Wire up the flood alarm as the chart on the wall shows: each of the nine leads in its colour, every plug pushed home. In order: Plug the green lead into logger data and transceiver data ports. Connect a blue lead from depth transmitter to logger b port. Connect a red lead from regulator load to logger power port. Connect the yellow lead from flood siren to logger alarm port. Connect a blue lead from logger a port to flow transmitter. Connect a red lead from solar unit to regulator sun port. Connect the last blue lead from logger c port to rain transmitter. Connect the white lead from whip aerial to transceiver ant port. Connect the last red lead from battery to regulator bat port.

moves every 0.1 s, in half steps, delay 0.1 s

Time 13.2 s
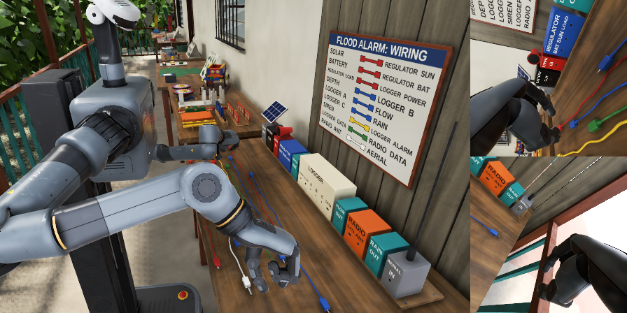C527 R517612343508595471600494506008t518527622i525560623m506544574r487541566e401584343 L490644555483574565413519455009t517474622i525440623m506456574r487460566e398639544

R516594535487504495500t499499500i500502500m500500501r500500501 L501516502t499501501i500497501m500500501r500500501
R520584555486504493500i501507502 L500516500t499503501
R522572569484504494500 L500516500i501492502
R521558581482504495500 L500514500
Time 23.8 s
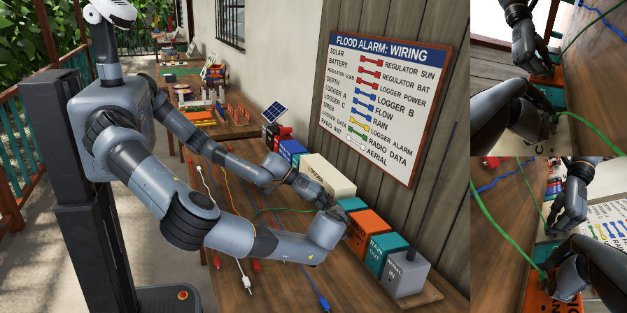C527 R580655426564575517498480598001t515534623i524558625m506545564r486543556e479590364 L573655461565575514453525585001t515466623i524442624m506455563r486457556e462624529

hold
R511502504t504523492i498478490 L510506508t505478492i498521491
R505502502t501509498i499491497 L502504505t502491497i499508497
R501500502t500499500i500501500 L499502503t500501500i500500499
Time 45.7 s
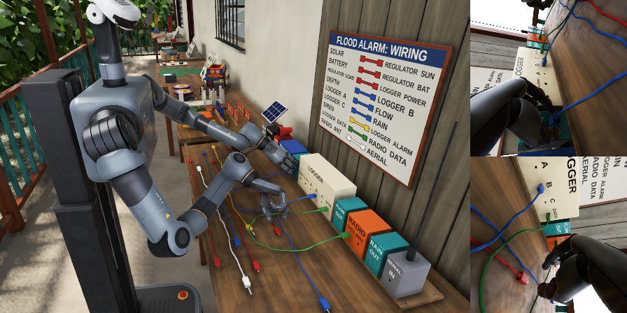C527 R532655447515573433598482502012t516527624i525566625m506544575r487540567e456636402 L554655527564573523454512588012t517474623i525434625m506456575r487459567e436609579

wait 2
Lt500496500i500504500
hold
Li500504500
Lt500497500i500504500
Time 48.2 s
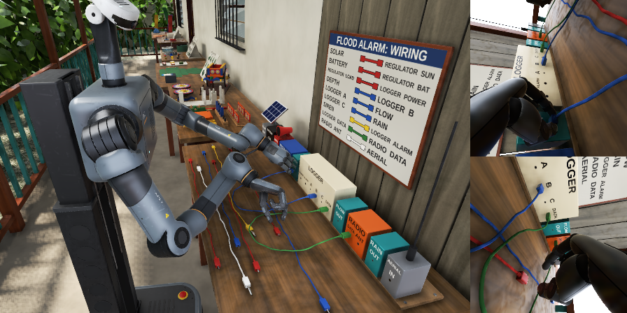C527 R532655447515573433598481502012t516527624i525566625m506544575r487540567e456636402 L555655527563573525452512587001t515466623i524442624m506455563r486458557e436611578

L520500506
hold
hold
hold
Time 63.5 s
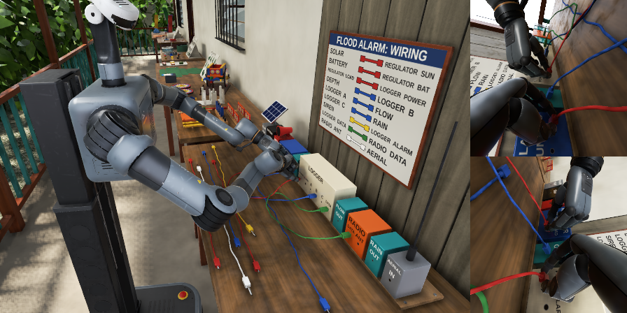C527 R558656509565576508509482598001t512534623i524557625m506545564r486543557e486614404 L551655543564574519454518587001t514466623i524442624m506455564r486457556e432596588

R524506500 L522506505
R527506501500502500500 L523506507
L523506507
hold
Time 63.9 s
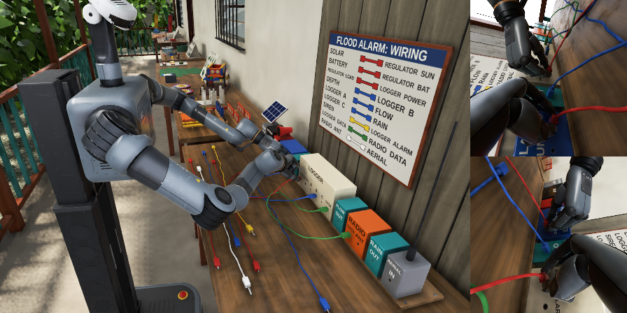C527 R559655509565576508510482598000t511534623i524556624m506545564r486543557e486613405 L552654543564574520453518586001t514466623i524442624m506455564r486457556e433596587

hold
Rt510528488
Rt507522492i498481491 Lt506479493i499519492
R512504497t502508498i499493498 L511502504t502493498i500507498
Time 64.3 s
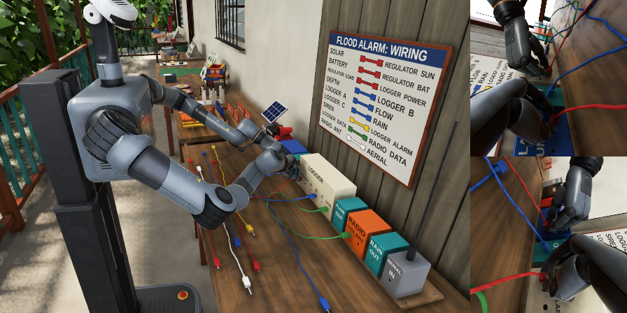C527 R559656510565576508510482598000t512534623i524556624m506545564r486543557e486613405 L552655543564574519453518586001t514466623i524442624m506455564r486457556e434596587

R505502498t499500500i500501500 L505502502t500501500i500499500
R502502499t500499500i500501500 L501502502
R499500498t500498500i500501500 L498500501t500501500i500498500
R497496497t500498500i500501500 L497496499t500502500i500498500
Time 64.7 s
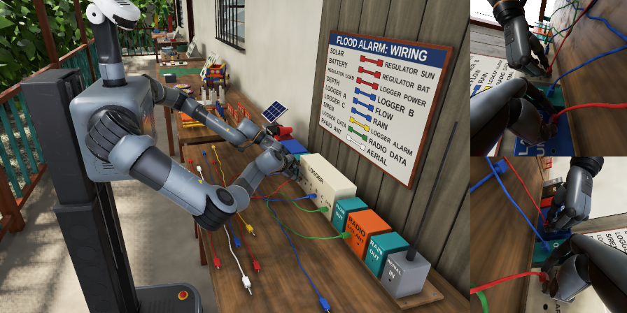C527 R559656510565576507510482598003t511532623i525559625m506545564r486543557e486614405 L553655543564574520453518586004t514468623i525440625m506455564r486457556e433596587

R497490497t501494500i500505500m500500502r500499501 L495490498t501505500i501495500m500501502r500501502
R490480498t503495500i501507499m500499505r500499505 L488476497t502506500i501495500m500501505r500502505
R480468496t504496500i501507499m500498507 L477462497500498500500t502504500m500500506r500503506
R471460489500502500500t504499501i501504500m500499508r500499505 L461456506500492500500m500500506r500502507
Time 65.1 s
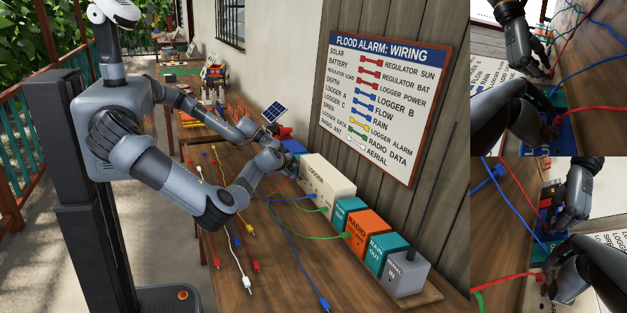C527 R558653509565576507510482598011t513527623i525565625m506544567r487542560e486613403 L551651543564574520453518586011t515473623i525435625m506456567r487458560e432595588

R464458479500506500500i500501500r500499505e499494468 L447462519500484500500m500500506r500501505
R460474470498516501500m500501504r500499504 L439478534500474500500m500501505r500500504
R460494459498526501500t501500500i500499500m500500502r500499503 L441498544502468499500t501500501
R463504455499532498500 L442508552502464499500
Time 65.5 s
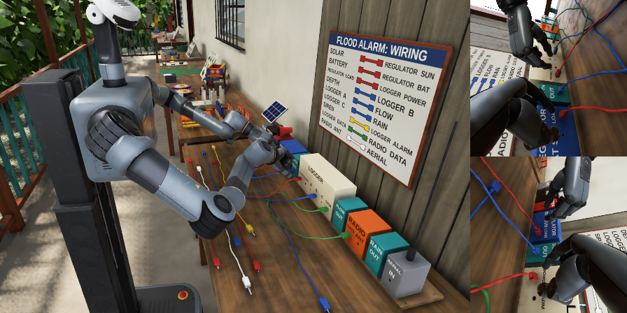C527 R550646504565576502518482597013t516526624i525567625m506544574r487541565e485613397 L539645549561574529441518578012t516474623i525434625m506456574r487460566e419594591

R463508455499534498500 L441512555500460500500
R463510455499534498500 L441512555500460500500
R462510454499534498500 L440510553502462499500e433526477
R463510455497532499500 L440510553503462501500e437522476
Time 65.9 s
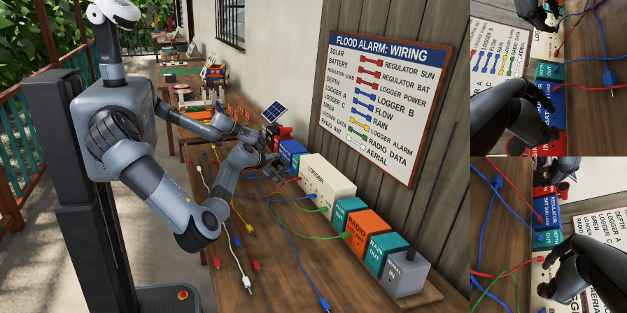C527 R542648493564575486541482589012t517526624i525567625m506544575r487540566e476622394 L525647561550574545421518559012t517474624i525434625m506456575r487460567e402602587

R463510455498532501500 L439510556503460501500e439526471
R464512455498534501500 L439512556502460499500e441526467
R462512454499534498500 L441512555502460499500e445524465
R462510454499534498500 L441510555500460500500
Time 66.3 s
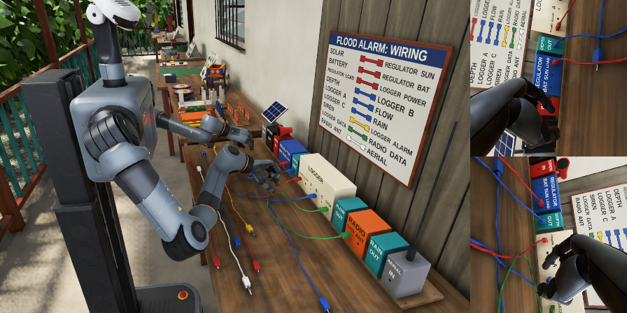C527 R534649482559575470561482577012t517526624i525567625m506544575r487540566e468627393 L511649573536574558408518534012t517474624i525434625m506456575r487460567e389606581

R462510454497532499500 L439510556501460502500
R464512453498532501500 L439512556503462501500
R464510455498534501500e475516503 L441512555502462499500
R464510453497534499500 L441512555502460499500
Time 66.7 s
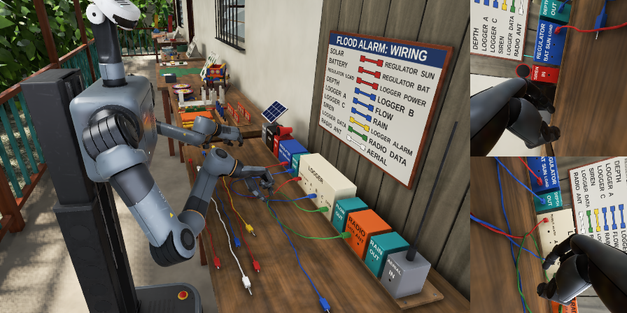C527 R526652471551575457578482560012t517526624i525567625m506544575r487540566e460632392 L497651585518573566402518507012t517474624i525434625m506456575r487460567e379610573

R464512453497532499500 L441510555503460501500
R464512453498532501500 L439512556501462502500e478508475
R464510455498534501500 L442510557500462500500e481506478
R464510455497534499500 L442510557500462500500
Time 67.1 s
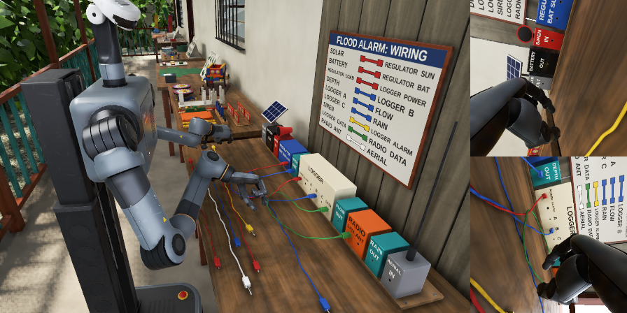C527 R517654460539574446590482540012t517526624i525567625m506544575r487540566e454635392 L483653597499573568404518479012t517474624i525434625m506456575r487460567e372612567

R467510456497530499500e459516507 L445510553501464502500
R472508462500526500500e451520513 L454508545503470501500
R478506470500520500500e453518517 L466506533502478499500
R488504483498512501500e472510510 L481504517500488500500
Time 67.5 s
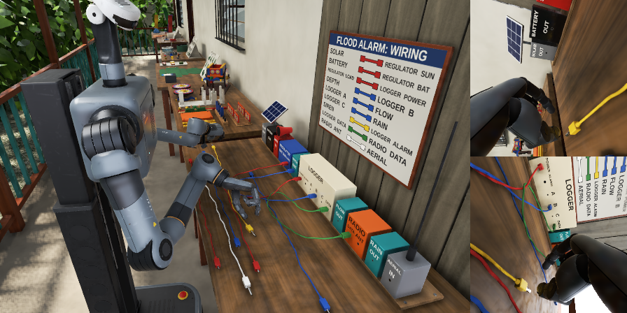C527 R510655451527574439596482520012t517526624i525567625m506544575r487540566e445638393 L471655607482573566412518456012t517474624i525434625m506456575r487460567e369614562

L494502505501496502500
R500500500
hold
hold
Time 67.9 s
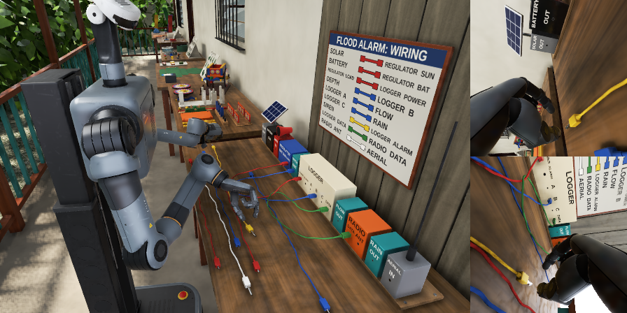C527 R509656450525574437597482517012t517526624i525567625m506544575r487540566e442639395 L469655609479573566413518453012t517474624i525434625m506456575r487460567e369615561

hold
R501516502499496498500 L502516499
R501532502499492498500 L502532499499498498500
R501540502500492500500 L502540499
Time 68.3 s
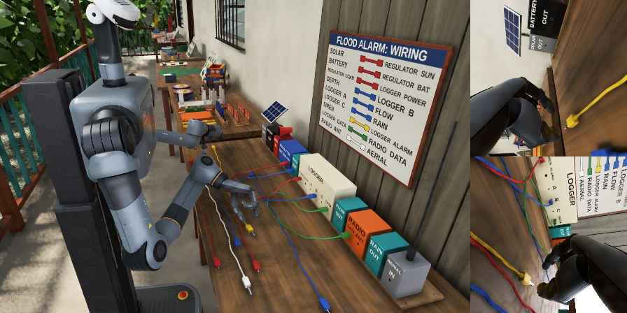C527 R509658450526573437596482519012t517526624i525567625m506544575r487540566e442639394 L469658609480573566413518453012t517474624i525434625m506456575r487460567e369615561

R501540502 L500540500
R500534500 L500534500
R500524500 L500524500
R500512500 L500512500
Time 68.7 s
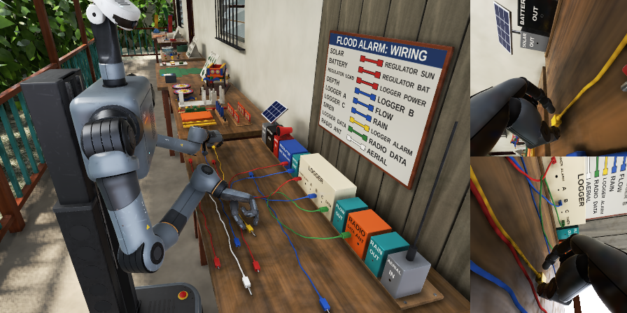C527 R510666451528573438596482522012t517526624i525567625m506544575r487540566e440639392 L469665609479573565414518453012t517474624i525434625m506456575r487460567e370618559

hold
L500506500
Rt502499500
Rt502502500i500498500 Lt502497500i500502500
Rt502504500i500496500 Lt502495500i500505500
Lt502495500
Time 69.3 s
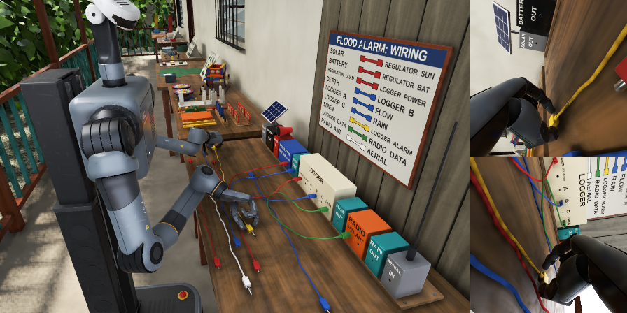C527 R509666451528573438596482522011t515527623i525566625m506544575r487540566e440639392 L469666608479573566414518453010t515472624i525434625m506456575r487460567e371618559

Rt502504500i500496500 Lt502495500i500505500
Rt502504500i500496500 L501504502t502495500i500505500
Rt502504500i500496500 Lt501495500i499506500
Rt501504500i499495500 Lt502497499i500503499
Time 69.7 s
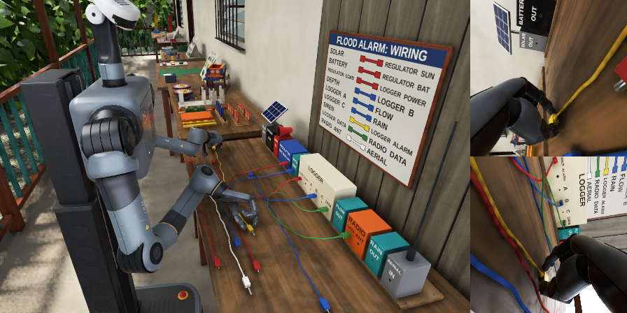C527 R509666451528573438596482522005t515531623i525562625m506544575r487540566e440639392 L469666608480573566414519453004t516468624i525439625m506456575r487460567e370618559

Rt501499500i500496500 Lt502493498i500508497m500500498r500500498
Rt501503499i499495498 Lt502488496i499512495m500500497r500500497
Rt501509497i499490496m500500497r500500497 Lt502488496i499514495m500500497
R499502498t502513496i499487495 L498502501t502487496i499514495m500500497r500500497e501494506
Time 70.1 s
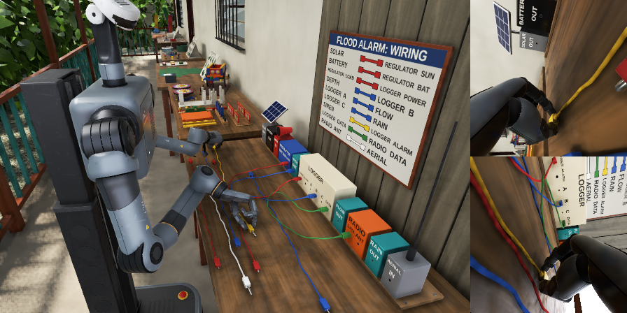C527 R510666451529573438596481522004t516532623i525561626m506544575r487540566e440639392 L469666608480573566414519453002t516466623i525440625m506456573r487460565e370618559

R497490503m500500497r500500497 L498490496m500500497r500500497
R496476506m500500497r500500497 L501476493m500500497
R497464508t502507498i499492497m500500497r500500497 L503464492t503492498i499510497m500500497r500500497
R497466508t503504499i500495498m500500497r500500497 L500466491t503495499i500507498m500500497
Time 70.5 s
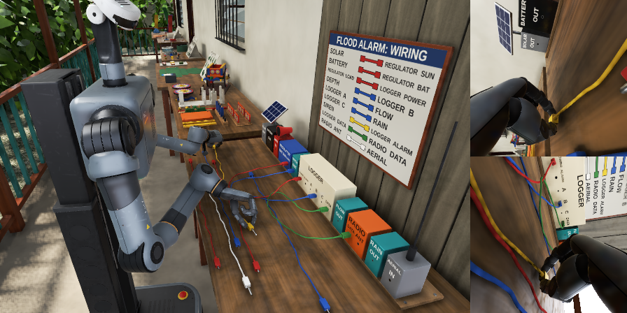C527 R509664451528573438596482522001t515534623i525559625m506544571r487541563e440639393 L470663608480573565414519453001t515465623i525440625m506456569r487460561e370617559

R498480505m500500497r500500497 L500480496m500500497r500499498
Rt502505499m500500497r500501498 Lm500499498
L502500499r500499499
R500500500
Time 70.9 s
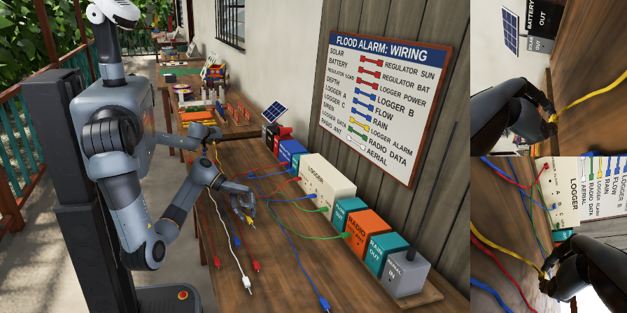C527 R509659452528573438596482522003t516533623i525560625m506544567r487541559e441639394 L470659607480573565414518453002t516466623i525440625m506456566r487459559e370617560

hold
hold
R515500504500490500500t502507498i500493498m500501499 L516500502500514500500t501492498i499509497
R531500510500480500500t502508498m500501498r500501499 L534500502500528500500m500500499r500499499
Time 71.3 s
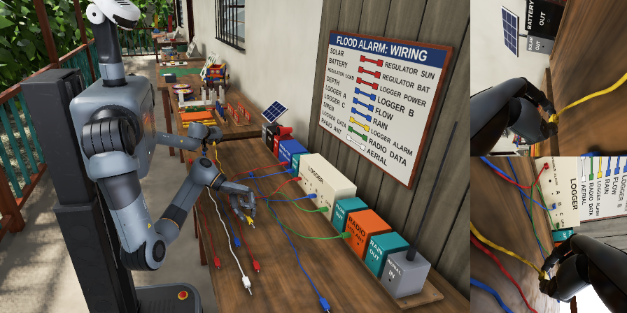C527 R509659453529574438596482523003t516533623i525560624m506544566r487541559e441639394 L470659607480573566413518454002t516467624i525440625m506455565r487458558e370617560

R542500516500474500500e530488478 L543500503500536500500t502491497i499510496
R550500519500470500500i499492497r500501498e534484474 L545500502500538500500r500499499
R553500520500468500500m500500499e532482475 L544498500500538500500t503489497i499511496m500500499
R549498522502468499500t501510497i499490496e531482475 L545498497500538500500t503487496i499513495r500500499
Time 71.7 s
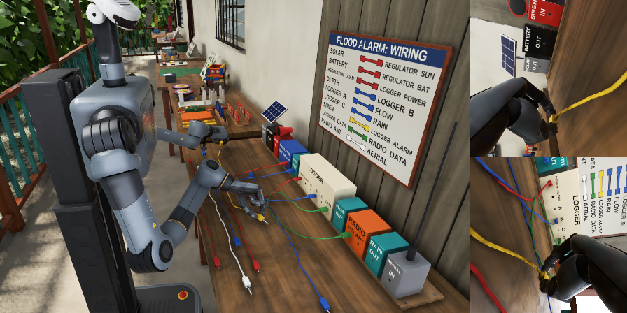C527 R519659457540573445589482541002t516533623i525560625m506545564r486543557e446637390 L480659608498573569404518478002t515466623i525441625m506455564r486457557e370612565

R547496527502468499500t502512497i499488496 L544498496500540500500t504485496i499514495
R543496533502468499500t503514496i499487495 L544496491499540498500t504484495i499516494
R541494538500466500500t504515495i499485494 L543496487499538498500t504482494i498518493
R536492541501466502500t504517494i499484493 L541494484499538498500
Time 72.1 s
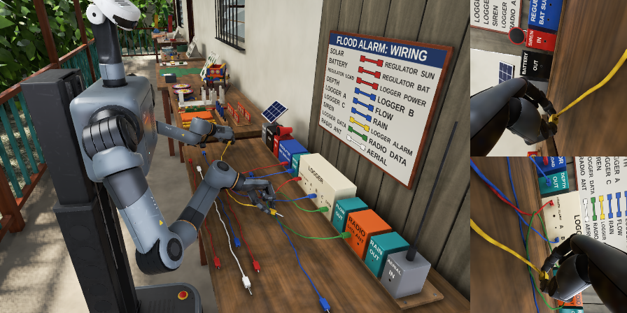C527 R530659464552573456577482561002t515534623i525559624m506545564r486543556e453633387 L491658606518573567402518507001t515466623i525441625m506455564r486457557e372606572

R531490545503466501500 L539494478498538501500
R529490546502468499500t504516495 L537494475498538501500
R527488545502468499500 L533494472500538500500
R527484545500466500500 L533492472499538498500
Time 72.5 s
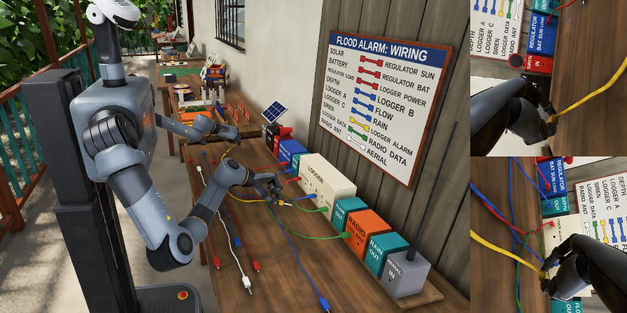C527 R537656474561574470560482578001t514534623i525559624m506545564r486543556e460630386 L500657601535573559408517534001t514465623i525441625m506455564r486457556e377600579

R525482541500468500500 L533492472499538498500
R524484535503468501500e538470492 L533490470498538501500
R524484533503468501500e538464487 L534488469498538501500
R524482533500466500500 L540484467500538500500t507483494
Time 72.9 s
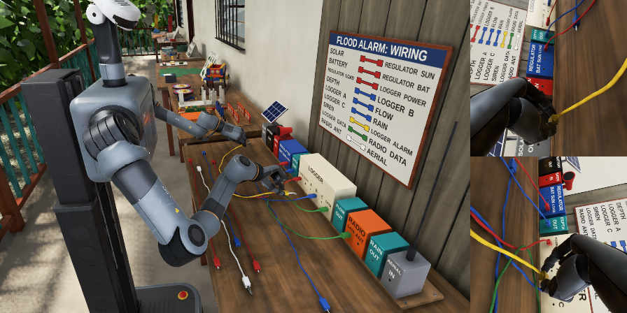C527 R542653483566574486540482590001t514534623i525559624m506545564r486543556e468625386 L509655595551573546421518559001t514465623i525441625m506455564r486457556e383593585

R525480531500466500500 L556476458500538500500
R525478531501468502500 L569468449498538501500
R525480531501468502500 L569464449498534501500
R524480529503468501500 L562466457500530500500
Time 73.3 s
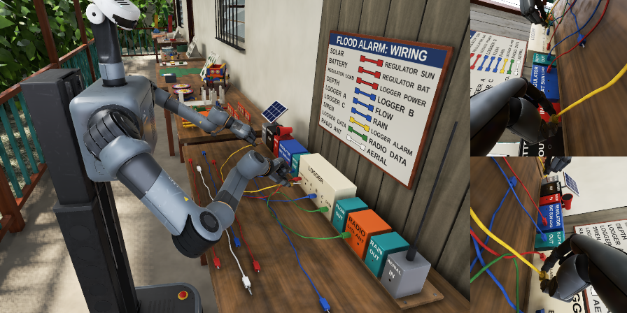C527 R547649491567574502517482597001t514534623i525559624m506545564r486543556e477616385 L523649584562573530441518579001t515466623i525441625m506455564r486457556e397586591

R521480523502474499500t506517495i499484494 L545472469500522500500
R514484518500480500500 L530480478500516500500
R507490510500488500500t506514496i499487495 L512490488t505485496i499516494
Rt505511496i499487495 L503496497t505491498i499510496
